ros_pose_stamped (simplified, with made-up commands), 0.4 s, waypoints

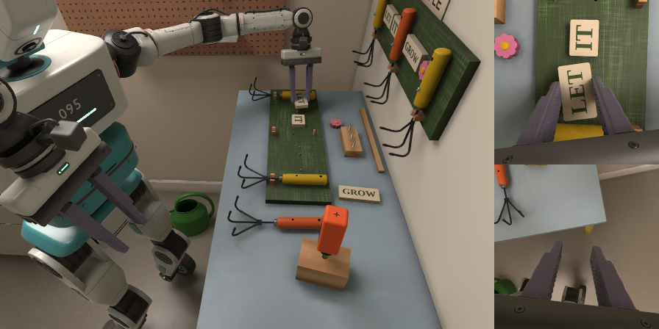R 376 -136 1134, 33 11 -94, 5 -99 -10, 40. L 425 626 928, 16 -29 -94, -86 -51 1, 42. Base. Camera 676 -282 1545, -33 62 -71, 90 43 -5
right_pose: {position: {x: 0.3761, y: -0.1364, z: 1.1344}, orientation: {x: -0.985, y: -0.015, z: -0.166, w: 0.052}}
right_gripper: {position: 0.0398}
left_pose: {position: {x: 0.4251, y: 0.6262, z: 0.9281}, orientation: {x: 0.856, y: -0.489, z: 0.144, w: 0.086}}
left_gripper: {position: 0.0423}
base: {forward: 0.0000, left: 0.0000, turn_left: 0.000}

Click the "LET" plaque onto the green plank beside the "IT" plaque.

right_pose: {position: {x: 0.3761, y: -0.1364, z: 1.1343}, orientation: {x: -0.985, y: -0.015, z: -0.166, w: 0.052}}
left_pose: {position: {x: 0.4184, y: 0.6212, z: 0.9159}, orientation: {x: 0.805, y: -0.553, z: 0.175, w: 0.120}}
left_gripper: {position: 0.0323}
